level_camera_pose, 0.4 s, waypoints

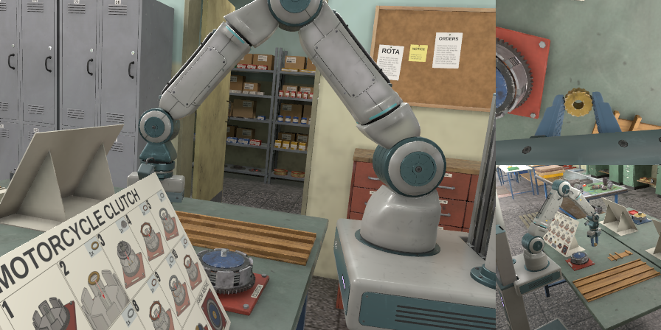R -174 306 850, -1 100 0, -100 -1 -5, 35. Base. Camera 415, 1 17 98, 100 -8 0
R457576463499600500400499495035 B500500500

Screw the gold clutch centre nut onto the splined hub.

R481574460499600500405499469000
